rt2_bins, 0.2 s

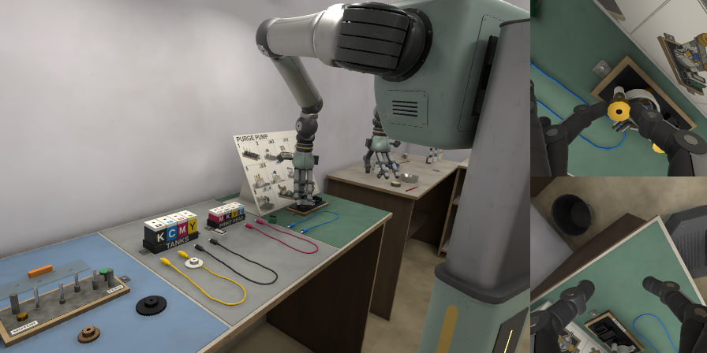R 463 -313 147, 1 0 -100, -98 18 -1, 50, tips 0 -35 145, 23 103 129, 0 33 147, -23 101 131. L 515 5 86, 1 -1 -100, 86 -51 1, 20, tips 0 20 145, 23 -89 140, 0 -17 146, -23 -81 144. Base. Camera -362 702 427, 82 -51 -26, -51 -86 7

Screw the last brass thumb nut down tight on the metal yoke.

0 128 128 128 128 128 128 154 128 128 128 128 128 128 128 128 128 128 128 128 128 128 128 129 128 47 245 128 128 128 128 128 128 128 128 128 128 129 128 128 128 128
